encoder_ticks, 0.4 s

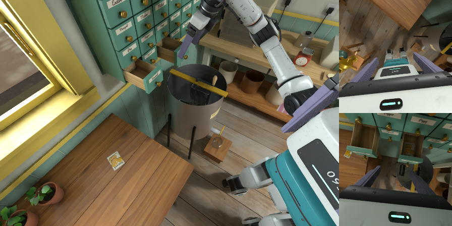R joints 169 75 -129 87 -92 115 45, 378 -573 409, 27 -25 -93, -69 -72 0, 107. L joints 158 -4 -108 53 -22 115 -118, 304 -25 532, 0 0 -100, 0 -100 0, 128. Torso joints 378. Camera 551 14 802, -8 -57 -82, -98 18 -3
3970,2897,584,3038,997,3356,2560,107,3845,2007,824,2647,1796,3358,700,128,378

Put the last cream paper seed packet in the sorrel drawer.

3765,2902,726,3235,1020,3263,2763,107,3845,2007,824,2646,1796,3359,700,128,377
